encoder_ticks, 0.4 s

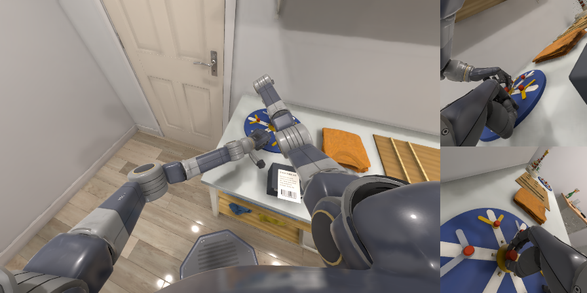R joints 17 69 -31 25 -5 -107 114, 590 -418 36, 0 0 -100, -55 -83 0, 18, tips 15 29 125, 24 61 126, 6 63 125, -10 43 56, -22 42 51. L joints -18 56 -76 52 17 -12 40, 489 -323 19, 25 -48 -84, -39 74 -54, 0, tips 21 -44 80, 17 -50 125, 6 -43 74, -10 -40 66, -22 -38 60. Torso joints 581. Base. Head -12 53. Camera 105 -15 584, 59 -13 -80, -21 -98 0
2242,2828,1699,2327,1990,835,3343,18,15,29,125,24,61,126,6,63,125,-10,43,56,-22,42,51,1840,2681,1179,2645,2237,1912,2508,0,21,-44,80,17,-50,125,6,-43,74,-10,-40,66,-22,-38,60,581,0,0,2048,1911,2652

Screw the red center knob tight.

2237,2836,1701,2308,1993,839,3344,20,15,27,125,24,63,126,6,65,125,-10,42,56,-21,42,51,1831,2679,1177,2626,2238,1916,2509,0,21,-44,80,16,-55,126,6,-43,74,-10,-41,66,-22,-38,60,581,0,0,2048,1911,2652
